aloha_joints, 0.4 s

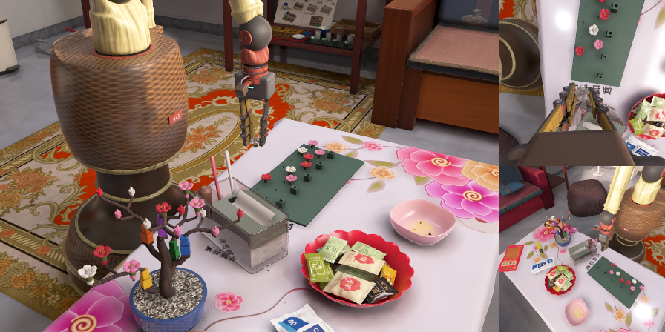R joints 5 15 43 101 1 21 -102, 488 -35 209, 0 0 -100, 99 12 0, 26. Torso joints 68. Base. Camera 1082 -1112 855, -42 75 -51, 87 49 -1
[0.081, 0.264, 0.756, 1.758, 0.015, 0.361, -1.788, 0.20, 0.068, 0.000, 0.000, 0.000]

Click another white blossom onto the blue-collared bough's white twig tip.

[0.233, 0.217, 0.675, 1.737, 0.002, 0.514, -1.929, 0.17, 0.068, 0.000, 0.000, 0.000]
